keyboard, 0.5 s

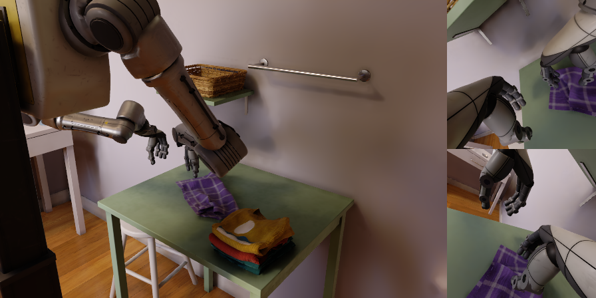R -115 592 1292, -1 100 3, -32 -4 95, 43, tips 14 21 134, 25 81 136, 6 80 135, -11 81 131. L -246 554 1321, 2 100 3, -43 3 -90, 44, tips 14 -21 134, 24 -81 136, 6 -81 135, -11 -81 131. Base. Camera 662, 0 36 93, 100 0 0

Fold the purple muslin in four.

R> d67 r12 s37 q7 L> x1
